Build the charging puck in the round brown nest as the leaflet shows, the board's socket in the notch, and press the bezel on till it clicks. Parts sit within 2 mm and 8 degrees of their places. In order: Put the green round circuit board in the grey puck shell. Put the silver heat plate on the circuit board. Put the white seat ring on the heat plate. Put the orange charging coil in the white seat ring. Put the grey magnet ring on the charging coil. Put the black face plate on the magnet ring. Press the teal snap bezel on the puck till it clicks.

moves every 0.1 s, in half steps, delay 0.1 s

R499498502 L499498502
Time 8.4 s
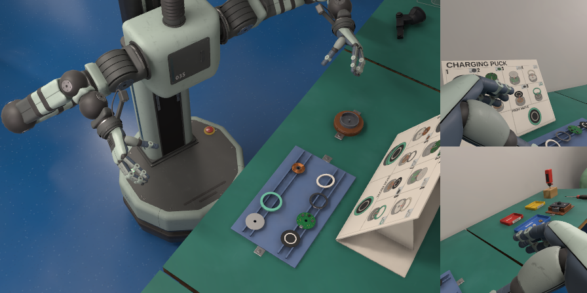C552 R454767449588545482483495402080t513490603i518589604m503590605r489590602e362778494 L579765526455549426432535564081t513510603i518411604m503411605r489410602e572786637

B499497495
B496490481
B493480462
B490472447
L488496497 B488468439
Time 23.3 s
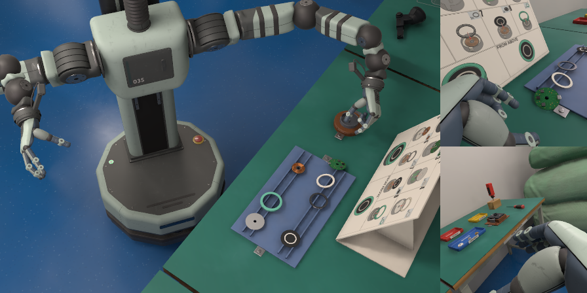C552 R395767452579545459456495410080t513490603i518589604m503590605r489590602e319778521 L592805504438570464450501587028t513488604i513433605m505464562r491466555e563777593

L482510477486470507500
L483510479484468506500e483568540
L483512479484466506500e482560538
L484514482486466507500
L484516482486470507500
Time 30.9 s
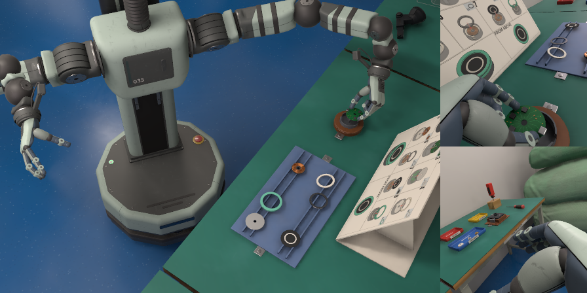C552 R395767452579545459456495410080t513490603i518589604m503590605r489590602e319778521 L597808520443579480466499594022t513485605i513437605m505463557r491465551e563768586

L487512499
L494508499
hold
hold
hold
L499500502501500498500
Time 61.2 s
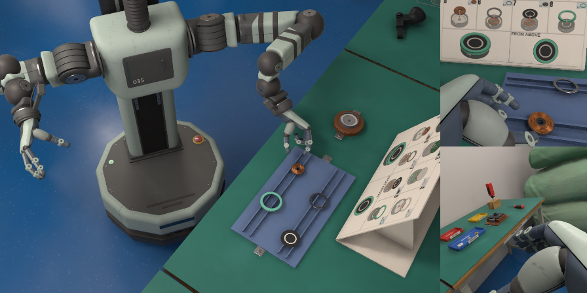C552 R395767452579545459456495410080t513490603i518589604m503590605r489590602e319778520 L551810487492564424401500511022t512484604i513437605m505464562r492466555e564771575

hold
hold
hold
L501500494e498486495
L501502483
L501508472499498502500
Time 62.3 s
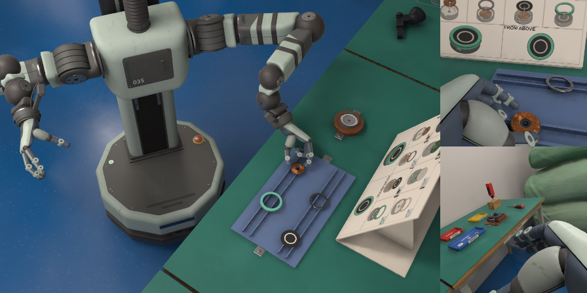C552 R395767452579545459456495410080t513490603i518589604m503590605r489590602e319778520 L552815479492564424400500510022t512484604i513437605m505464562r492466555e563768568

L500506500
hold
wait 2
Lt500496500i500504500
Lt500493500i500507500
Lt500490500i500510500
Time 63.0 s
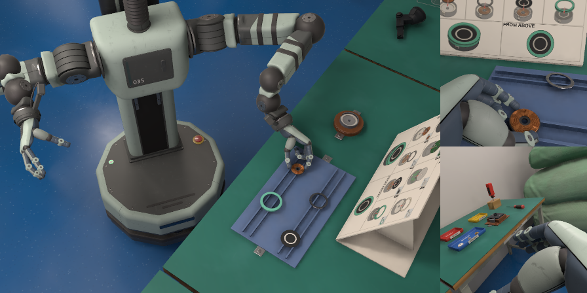C552 R395767452579545459456495410080t513490603i518589604m503590605r489590602e319778520 L552816479492564423400500510018t513482605i513439606m505464562r492466555e563768568

Lt500498499i500502499
Lt500495499i500504499m500500498r500500498
Lt500493498i501508498m500500497
L499498502t500492499r500500497
L499490502m500500497
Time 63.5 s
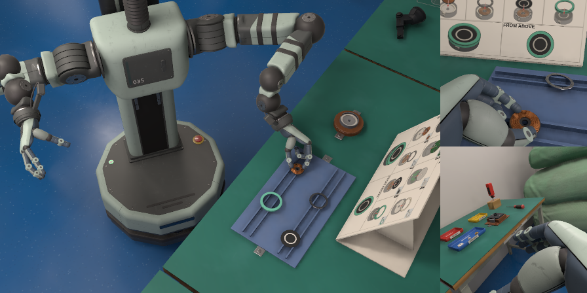C552 R395767452579545459456495410080t513490603i518589604m503590605r489590602e319778520 L552816479492564423400500510013t513479604i513443605m505464559r492466553e563768568

L499482502m500500497r500500498
L499472502t500495499i500505499r500500498
L499474502m500499499r500499498
hold
hold
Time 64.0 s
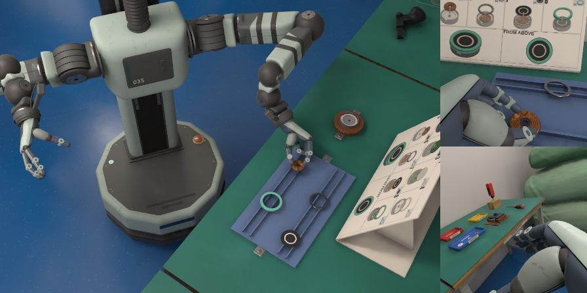C552 R395767452579545459456495410080t513490603i518589604m503590605r489590602e319778520 L552811479492564423400500510013t513479605i513443605m506463557r492465550e563766568

hold
hold
L504492506
L512484514500498500500
L527480529e504500541
L543480542500496500500
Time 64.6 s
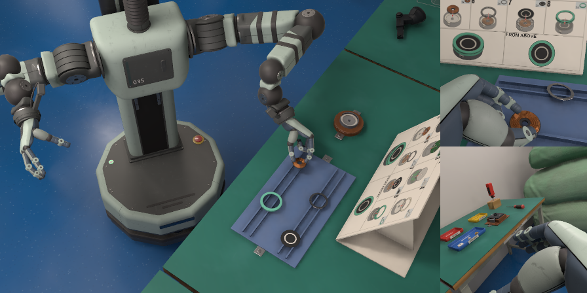C552 R395767452579545459456495410080t513490603i518589604m503590605r489590602e319778520 L554809480493564424400500509013t513479605i513443605m506463557r492465550e563766570

L557482559500492500500
L568486571500488500500
L573488577502484501500
L577492579502482501500
L577496579500482500500
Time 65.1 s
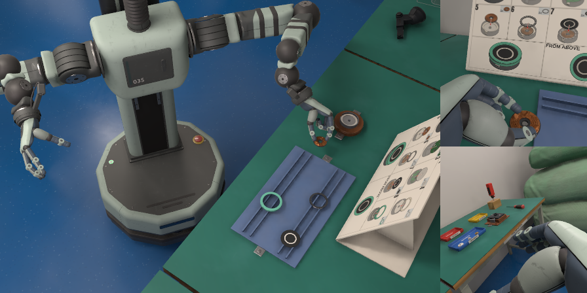C552 R395767452579545459456495410080t513490603i518589604m503590605r489590602e319778521 L573805500501565424400499497013t513479605i513443605m506463557r492465550e563779595

L577502579500484500500
L571504572500486500500e471554562
L564508564500490500500e469544556
L551512554502494501500e472538545
L538516543500496500500e473534532
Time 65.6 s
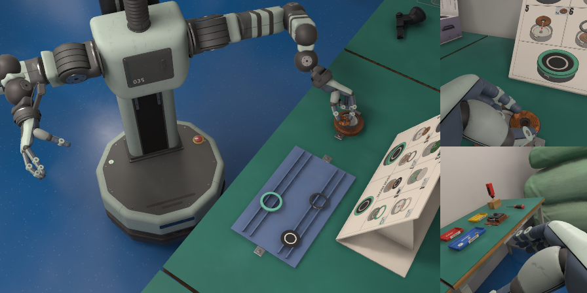C552 R395767452579545459456495410080t513490603i518589604m503590605r489590602e319778520 L591807518509565425401498487013t513479605i513443605m506463557r492465550e555793612

L524514526e481526520
L512514514501498498500
L502508505
hold
hold
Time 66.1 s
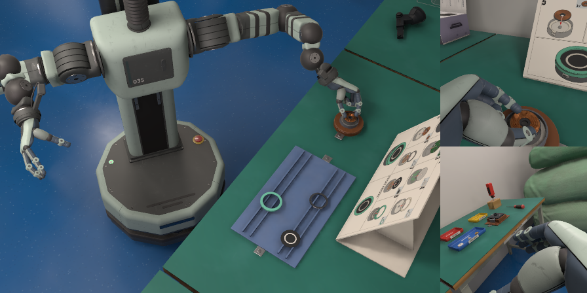C552 R395767452579545459456495410080t513490603i518589604m503590605r489590602e319778520 L594810521511565425401499485013t513479605i513443605m506463557r492465550e552797615

hold
L500502500
L498508499497500501500
L499510502
L498508504
L499506502
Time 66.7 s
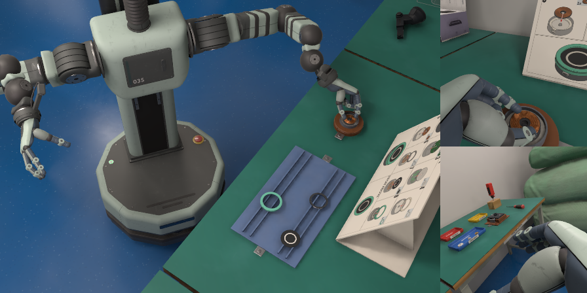C552 R395767452579545459456495410080t513490603i518589604m503590605r489590602e319778520 L594812521510565424401498485013t513479605i513443605m506463557r492465550e551798616

hold
L499500502
hold
Lm500500501r500500501
Lt500497499i500503499m500500502r500500502
Lt500501500i500499500m500501503r500501504
Lt500503500i500496500m500501504r500501504
Lt500504500i500495500r500501503
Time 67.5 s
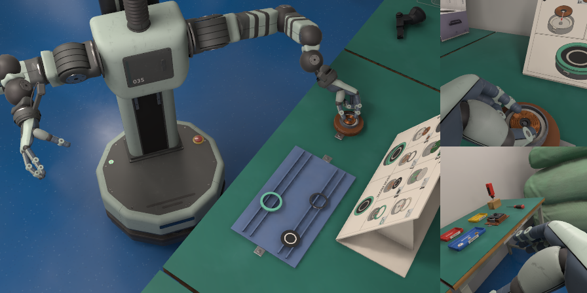C552 R395767452579545459456495410080t513490603i518589604m503590605r489590602e319778520 L594813521510565424401498485014t513479605i513443605m506464560r492466554e551799616

Lt500503500
Li500496500m500499502
Li499497500
Li499497500
L499494502i499497500
L499490502
L500484500
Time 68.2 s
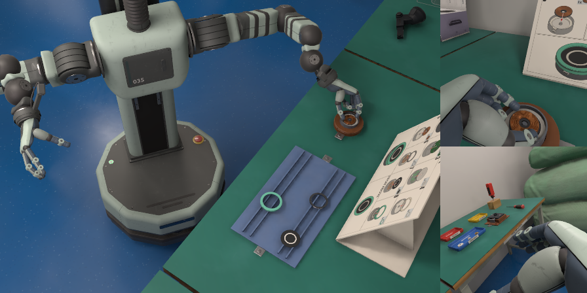C552 R395767452579545459456495410080t513490603i518589604m503590605r489590602e319778520 L594812521510565424401498485020t513482605i512437605m506463563r492467555e551798615

L499480502i500501500
L499484502
Li500502500
hold
hold
L498502499t500496500i500502500
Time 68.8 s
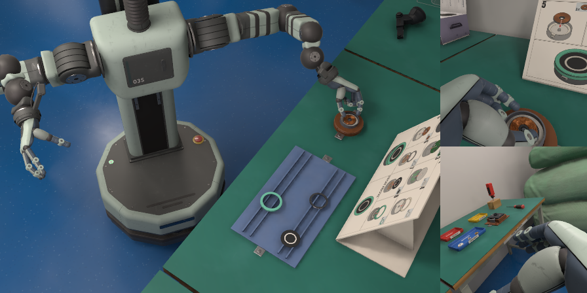C552 R395767452579545459456495410080t513490603i518589604m503590605r489590602e319778520 L594809521510565424401498485019t513482605i512439605m506463563r492467555e552797615

L498504499t500495500i500504500
L498506499t500495500i500504500
L498510499t500495500i500504500
L499510502t500496500i500504500
L499508502t500497500i500504500
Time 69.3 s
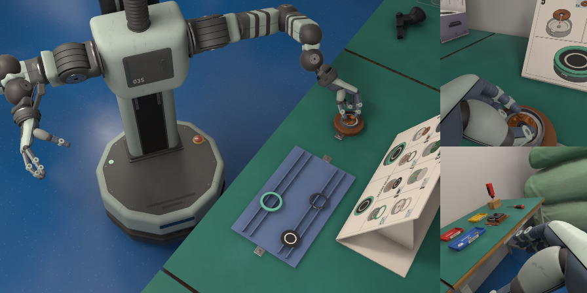C552 R395767452579545459456495410080t513490603i518589604m503590605r489590602e319778520 L594811521510565424401498485010t513475605i513444605m506463563r492467555e552797615

L499508502t500499500i500501500
L497506501t501485495i502513496m500500498r500500499
Lt503471487i505527488m500500497r500500498
L496500500t504467482i506530483r500500497
Lt499510503i499492503m500500501r500500501
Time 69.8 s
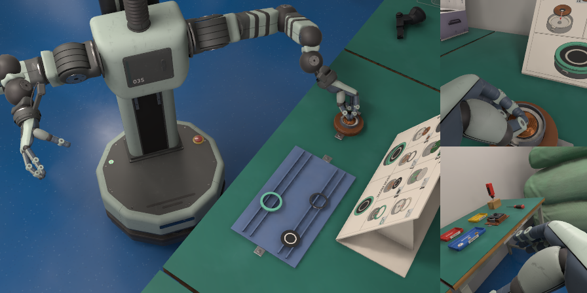C552 R395767452579545459456495410080t513490603i518589604m503590605r489590602e319778520 L594813521510565424401498485000t513462601i514456602m506463560r492466553e551798615

L496498500
hold
Lt500507502i499496501
L499494502t499504501
L499490502t499503501
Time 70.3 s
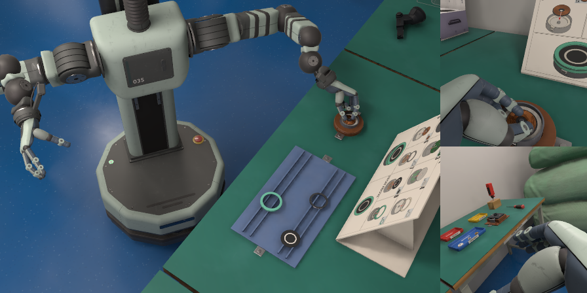C552 R395767452579545459456495410080t513490603i518589604m503590605r489590602e319778520 L593813520510565424401498485005t513473604i513448605m506463562r492466555e552798615

Lt500501500
L497496501t500499500
hold
hold
L499492502t500502500i500498501
L499486502t500505500i500494501
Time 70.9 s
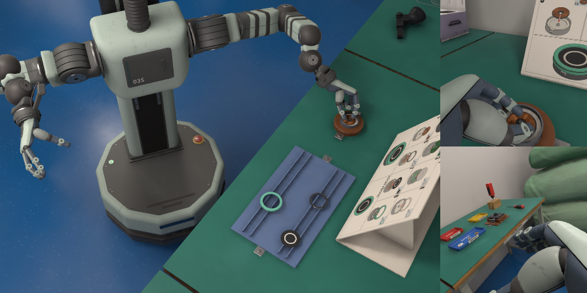C552 R395767452579545459456495410080t513490603i518589604m503590605r489590602e319778520 L593812520510565424401498485006t513474605i513448605m506463562r492466555e552797615

L499484502t500509500i500491500
L499486502t500509500i500491500
L499488502
L500490500
hold
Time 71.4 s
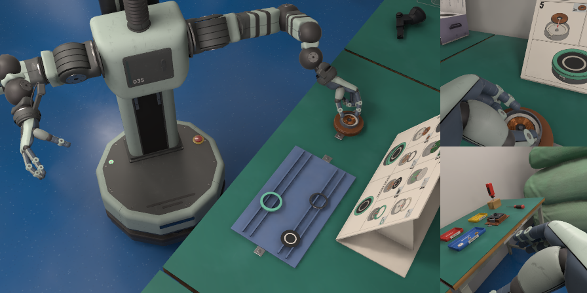C552 R395767452579545459456495410080t513490603i518589604m503590605r489590602e319778520 L593808520510565424401498485021t512484605i513437606m506463562r492466555e553796614

hold
hold
L494494498
L492488488t500503500i499497500
L484486471
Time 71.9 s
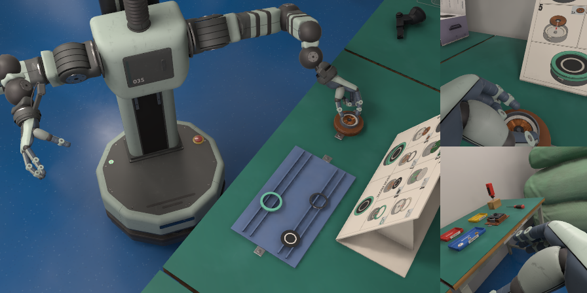C552 R395767452579545459456495410080t513490603i518589604m503590605r489590602e319778520 L593807519510564424401498485023t512485605i513436606m506463562r492466555e554794612

L473488456500502500500t500503500i500497500
L463490438
L459492423498504499500
L454496415498506499500
L451500411498506499500
